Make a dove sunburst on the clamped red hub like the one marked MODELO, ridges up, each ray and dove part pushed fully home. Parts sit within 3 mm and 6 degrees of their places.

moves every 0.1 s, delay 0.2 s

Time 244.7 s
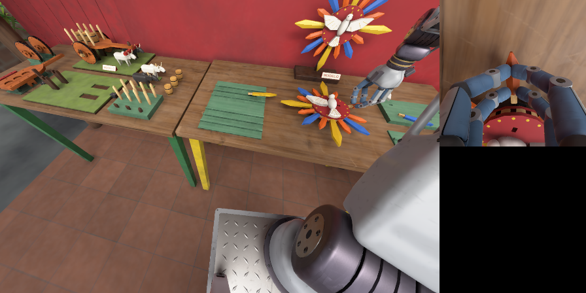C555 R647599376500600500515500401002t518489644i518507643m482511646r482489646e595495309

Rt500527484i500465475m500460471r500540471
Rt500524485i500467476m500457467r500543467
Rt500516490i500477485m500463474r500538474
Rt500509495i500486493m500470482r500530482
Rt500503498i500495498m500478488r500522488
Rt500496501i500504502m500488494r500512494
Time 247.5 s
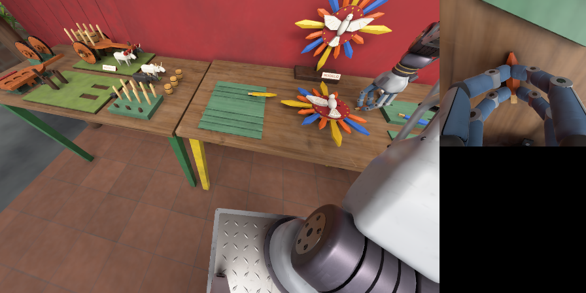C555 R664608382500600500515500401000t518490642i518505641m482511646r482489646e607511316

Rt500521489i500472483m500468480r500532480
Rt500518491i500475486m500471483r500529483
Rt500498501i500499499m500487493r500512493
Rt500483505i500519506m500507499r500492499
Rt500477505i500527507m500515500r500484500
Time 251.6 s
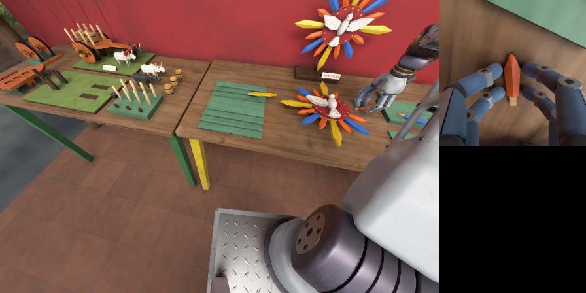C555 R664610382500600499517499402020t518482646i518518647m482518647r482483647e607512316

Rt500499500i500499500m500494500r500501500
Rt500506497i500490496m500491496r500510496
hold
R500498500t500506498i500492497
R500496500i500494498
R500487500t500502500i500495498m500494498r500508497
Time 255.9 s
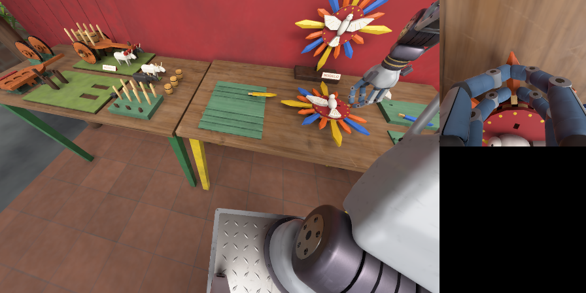C555 R643599376506600502512501401000t518493642i518503640m482512646r482490646e591491307

R496500499t500494501i500507503m500491496r500509496
Rt500490503i500513505m500498499r500502499
R499500500t500492503
Rt500509497i500489495m500480491r500520490
Rt500525487i500468480m500465478r500535477
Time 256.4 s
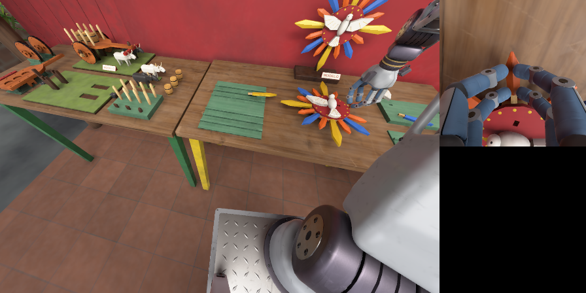C555 R642599375506600502512501401013t518484644i518513644m482512645r482489646e590490307

Rt500528483i500463473m500459470r500541469
Rt500519488i500473481m500459471r500540470
Rt500513492i500482488m500466478r500534478
Rt500506496i500490495m500474485r500526485
Rt500499500i500499500m500483492r500517492
R498500500t500493503i500508504m500492497r500507497
R496500500t500490504i500514506m500498499r500502499
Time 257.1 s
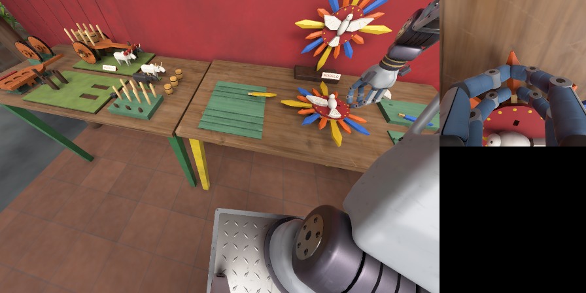C555 R642599375506600502512501401000t518491641i518504640m482512646r482490645e590491307

R494500499i500512505
R493500499t500508496i500490495m500482491r500518491
R494500499t500524488i500469481m500466479r500533479
R495500499t500528484i500463474m500461472r500537473
R495500499t500517490i500476484m500468478r500529479
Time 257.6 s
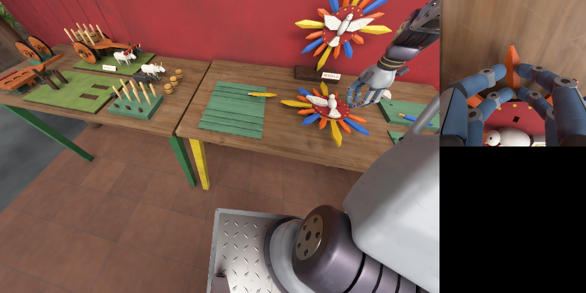C555 R639599375506600501512501401000t518492641i518503640m482507643r482497642e589489306

R495500499t500510494i500485491m500477485r500521486
R495500500t500487506i500515508m500506504r500493505
R495500499t500488506i500513508m500505504r500494505
Rt500490504r500494504
R496502499t500497501i500503502m500502502r500498502
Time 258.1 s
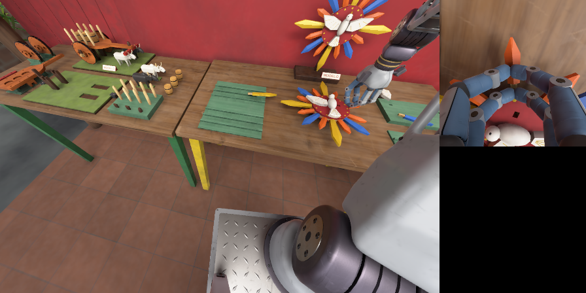C555 R637598375506600502512501401014t518483646i518513646m482507645r482493645e587488306

Rt500501500i500498500m500501502r500500501
Ri500497500r500501501
Rt500502500i500496500m500500501
Rt500502500i500496500m500499501
Rt500503501i500495500r500501500
Ri500495500
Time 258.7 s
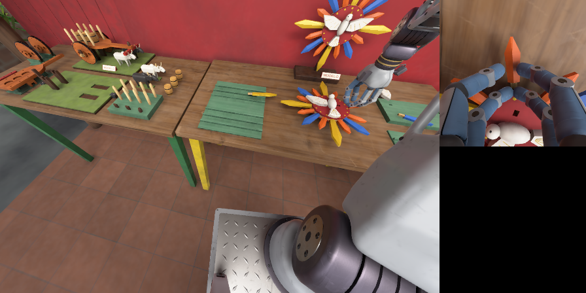C555 R637598375506600502512501401012t518483646i518511647m482507646r482493647e587488306

Rt500504501i500495500
Rt500505500m500498501
R497503500t500506499m500498500
R501503500500500500500t500506499
R502503501t500505500r500500499
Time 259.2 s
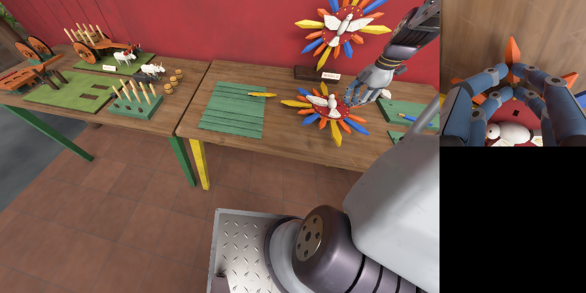C555 R637598375506600502513501401000t518490647i518505647m482507647r482493647e587488306

Rt500504498i500493497m500494497r500506497
Rt500511495i500482491m500483492r500517492
R500500500t500503498i500492497m500493498r500507498
Ri500494497m500495498
Rt500502499r500505498
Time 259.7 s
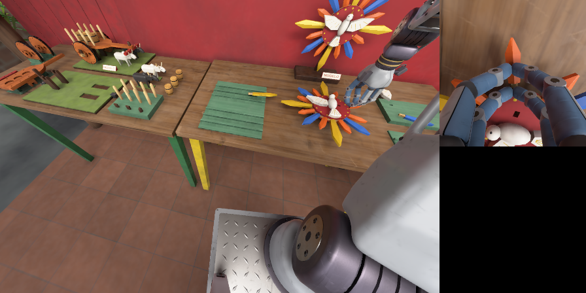C555 R638598375506600502513501401000t518493646i518504647m482505646r482494646e588489306

Ri500495497
hold
R500499500m500495498
R500491500t500498499i500501499m500501499r500499499
R501480500500499501500t500488500i500513500m500512500r500488500
R508470500500498506500t500482500i500521500m500521500r500480500
R516466500501498511500t500484501i500520501m500520501r500481501
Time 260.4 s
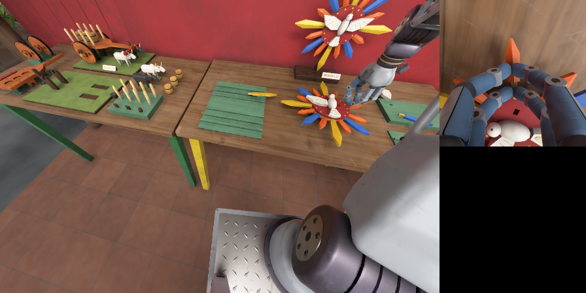C555 R638594375506600502513501401002t518489646i518507646m482508646r482491646e587487304

R519478500501498510500t500491500m500512500r500488500
R516495500501498506500t500497500
R510504500500499503500
hold
Rt500501500r500501500
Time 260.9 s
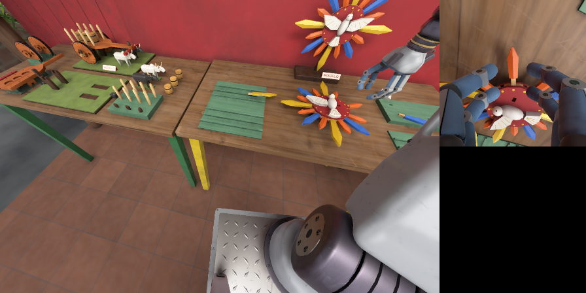C555 R645585375492600503516504401037t518473647i518527647m482527647r482473647e594490304

Rm500499500
hold
hold
R499500501
R498500501
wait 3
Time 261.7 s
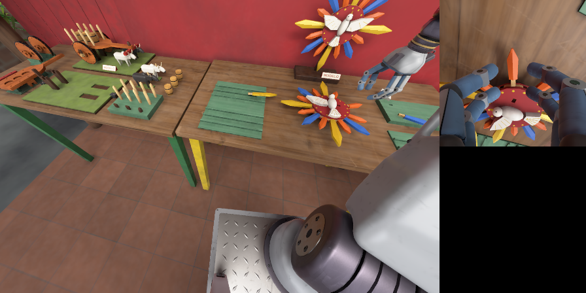C555 R645585375492600503516504401037t518474647i518527647m482526646r482474647e594491304

R497513500500500499500t500502500i500497500m500498500r500502500
R494525500501500497500t500505499i500492498m500493498r500507498
R493532500501500497500t500501500i500497500m500498500r500502500
R495529500501501497500i500501500m500501500r500499500
R498523501m500503501r500497501
